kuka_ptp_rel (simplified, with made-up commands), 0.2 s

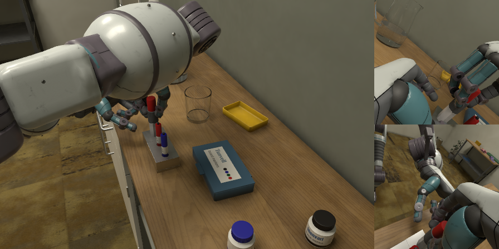R joints 139 9 -105 63 -35 84 89, 760 140 119, 0 1 -100, -76 65 1, 16, tips 22 39 153, 34 76 154, 8 74 154. L joints 53 34 -26 138 -9 -80 122, 716 164 74, 78 -50 -38, -54 -84 1, 27, tips 22 -25 153, 22 -90 154, 8 -54 93. Torso joints 285. Base. Camera 797 -548 556, 6 81 -58, 100 -9 -2

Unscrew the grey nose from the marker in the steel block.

R: PTP_REL {A1 -1.41, A2 -6.86, A3 1.06, A4 -9.03, A5 -4.54, A6 16.41, A7 -20.95}
R: GRIP(1.1)
R: SET_thumb({thumb_x -0.2, thumb_y -2.1, thumb_z 0.6})
R: SET_index({index_x -0.2, index_y 1.2, index_z 0.0})
L: PTP_REL {A1 0.04, A2 -0.05, A3 -0.07, A4 0.05, A5 -0.07, A6 -0.09, A7 -0.03}
